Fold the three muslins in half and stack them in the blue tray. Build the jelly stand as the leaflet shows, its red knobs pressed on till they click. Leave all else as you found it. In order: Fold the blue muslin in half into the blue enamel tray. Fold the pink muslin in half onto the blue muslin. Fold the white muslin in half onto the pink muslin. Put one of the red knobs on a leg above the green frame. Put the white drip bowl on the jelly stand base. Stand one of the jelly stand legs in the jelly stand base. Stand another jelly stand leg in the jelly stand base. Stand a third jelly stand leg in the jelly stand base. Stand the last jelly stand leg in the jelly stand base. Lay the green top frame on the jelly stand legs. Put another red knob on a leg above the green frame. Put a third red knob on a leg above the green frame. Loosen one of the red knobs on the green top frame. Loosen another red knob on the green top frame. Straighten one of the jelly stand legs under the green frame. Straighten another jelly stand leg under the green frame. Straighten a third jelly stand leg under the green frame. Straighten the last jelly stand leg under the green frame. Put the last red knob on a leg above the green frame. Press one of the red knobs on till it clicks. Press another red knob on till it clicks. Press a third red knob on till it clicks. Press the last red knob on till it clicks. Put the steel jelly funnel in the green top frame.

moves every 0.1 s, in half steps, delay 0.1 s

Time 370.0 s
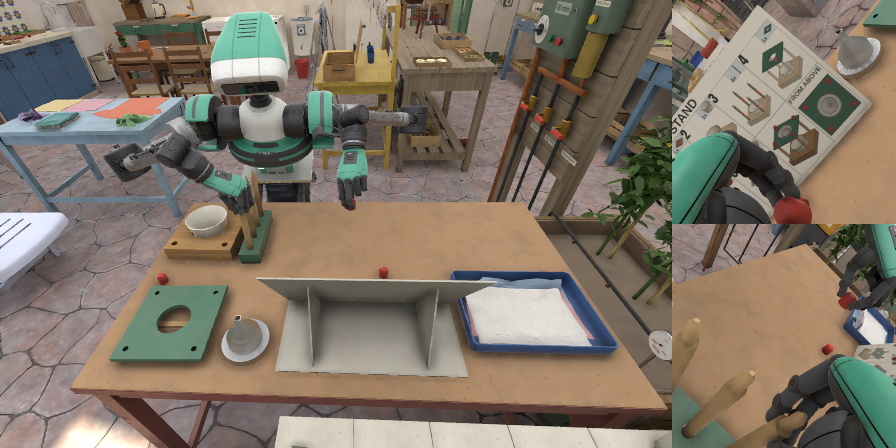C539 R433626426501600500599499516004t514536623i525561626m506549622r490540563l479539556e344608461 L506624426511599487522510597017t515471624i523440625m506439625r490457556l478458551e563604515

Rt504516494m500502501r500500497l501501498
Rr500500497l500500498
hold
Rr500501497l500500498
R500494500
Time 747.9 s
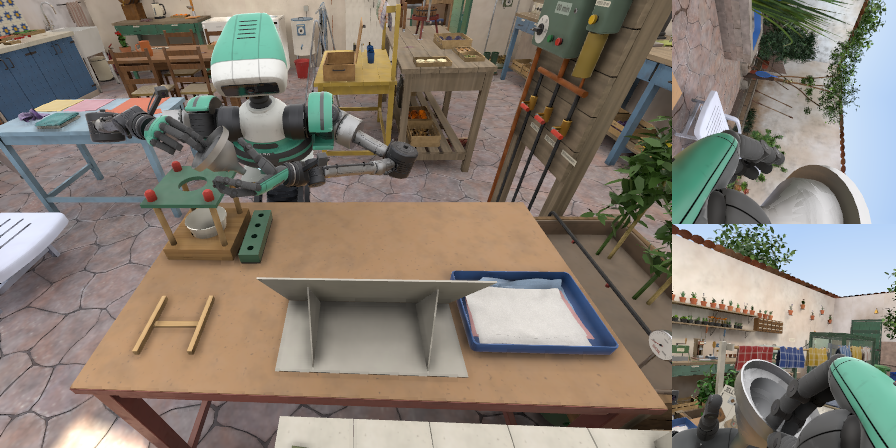C539 R420578425583554485529435430000t515542623i524554625m507552625r490543556l478542551e311596499 L440586414423436501533461586096t515510624i521396625m503396625r488395621l472397603e549629486

R484484498499498503500 L545528500495500493500
R478484500495494504500 L549518498491500488500e495552538
R474484504494490507500 L551510498489500483500
R470486505493488509500 L549504498486502480500
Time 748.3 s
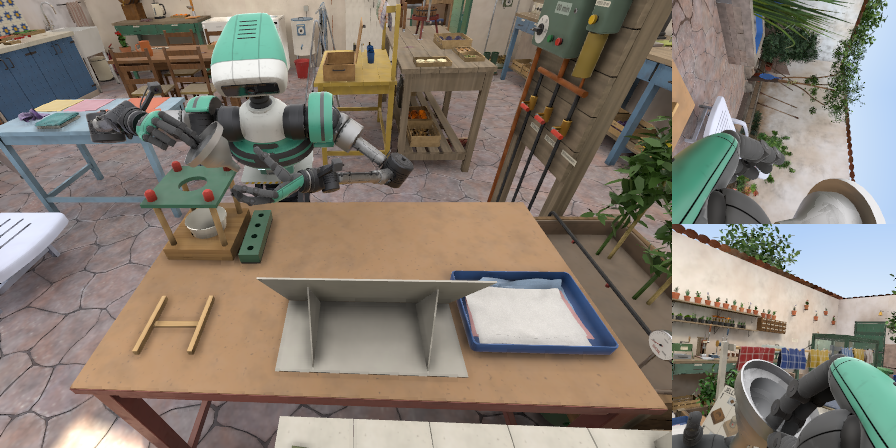C539 R416575424582556487533435432000t515542623i524554625m507552625r490543556l478542551e311597500 L450590414419442503530463588096t515510624i521396625m503396625r488395621l472397603e548640494

R471488507493488509500 L543502501485502478500
R473492508493488509500 L537502501485502478500
R475494507495490508500 L530502499485500478500
R478496509494490507500 L527500498485502478500
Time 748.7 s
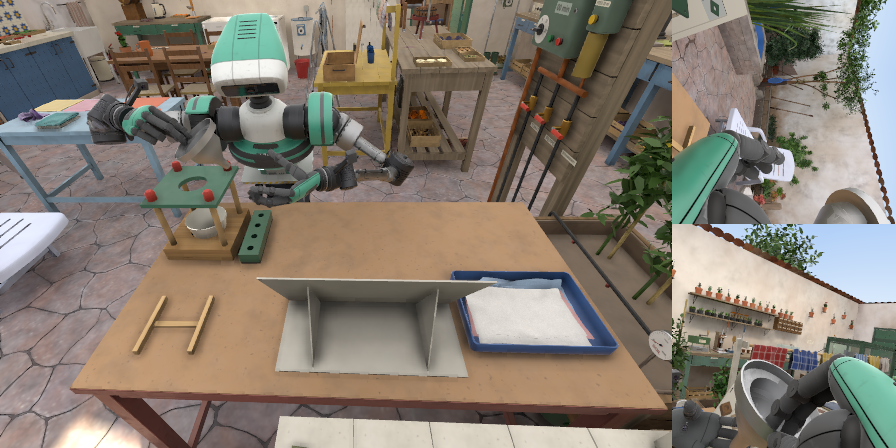C539 R410574426579561490543434438000t515542623i524554625m507552625r490543556l478542551e311598500 L458592414411456509526468591096t515510624i521396625m503396625r488395621l472397603e550640497

R478498509496490506500 L525500497488502479500
R480500510496490506500 L523500498488502479500
R480498510494492507500 L521500498485500478500
R481498512494492507500 L520500501485500478500
